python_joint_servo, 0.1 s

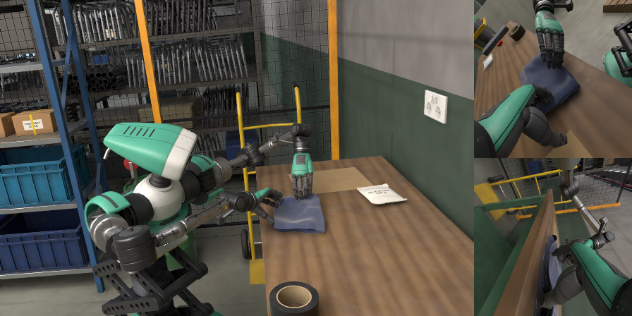R joints 123 22 -90 108 100 -24 -49, 478 205 25, 49 54 -69, -55 80 24, 89, tips 15 -5 124, 21 99 126, 4 99 125, -13 99 121, -27 99 105. L joints 123 89 -72 104 116 -97 -40, 459 385 43, -9 16 -98, -45 88 18, 75, tips 15 -2 125, 21 -92 126, 4 -92 125, -13 -92 121, -28 -93 108. Torso joints 65. Camera 1200 -800 642, -62 72 -31, 77 63 -10
right.servo_j([2.148, 0.390, -1.576, 1.893, 1.738, -0.424, -0.850])
right.gripper.move(0.089)
right.move_thumb(0.015, -0.005, 0.124)
right.move_index(0.021, 0.099, 0.126)
right.move_middle(0.004, 0.099, 0.125)
right.move_ring(-0.013, 0.099, 0.121)
right.move_little(-0.027, 0.099, 0.105)
left.servo_j([2.143, 1.545, -1.260, 1.819, 2.033, -1.690, -0.694])
left.gripper.move(0.075)
left.move_thumb(0.015, -0.002, 0.125)
left.move_index(0.021, -0.092, 0.126)
left.move_middle(0.004, -0.092, 0.125)
left.move_ring(-0.013, -0.092, 0.121)
left.move_little(-0.028, -0.093, 0.108)
torso.move(0.065)

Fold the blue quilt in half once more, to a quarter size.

right.servo_j([2.133, 0.392, -1.579, 1.892, 1.743, -0.416, -0.854])
right.gripper.move(0.092)
right.move_thumb(0.026, -0.007, 0.123)
right.move_little(-0.027, 0.098, 0.106)
left.servo_j([2.131, 1.555, -1.267, 1.827, 2.030, -1.675, -0.705])
left.move_middle(0.004, -0.091, 0.125)
